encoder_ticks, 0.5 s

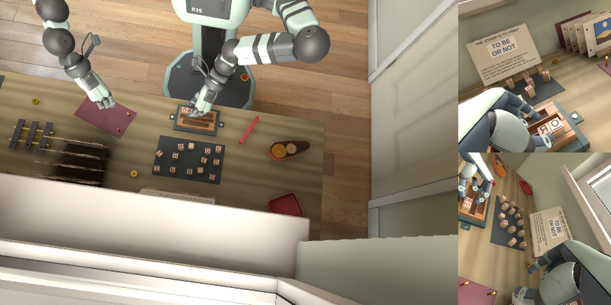R joints 158 47 21 109 23 -29 -73, 495 -240 177, 4 0 -100, 65 76 3, 12, tips 13 22 104, 13 57 105, 5 36 62, -8 34 55. L joints 116 21 60 134 46 43 26, 422 -12 52, 6 -51 -86, -100 -5 -4, 13, tips 12 -22 104, 13 -58 105, 5 -37 59, -9 -34 53. Torso joints 590. Base. Camera 857 101 1026, -30 4 -95, -14 99 8
3843,2583,2292,3286,2311,1718,1214,12,13,22,104,13,57,105,5,36,62,-8,34,55,3368,2286,2730,3569,2574,2535,2342,13,12,-22,104,13,-58,105,5,-37,59,-9,-34,53,590,0,0,2048

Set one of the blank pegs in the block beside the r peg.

3844,2583,2292,3285,2312,1716,1214,12,13,21,104,13,56,105,5,36,62,-8,34,55,3321,2455,2722,3422,2379,2380,2004,13,13,-21,104,12,-58,105,5,-37,62,-9,-34,55,589,0,0,2048
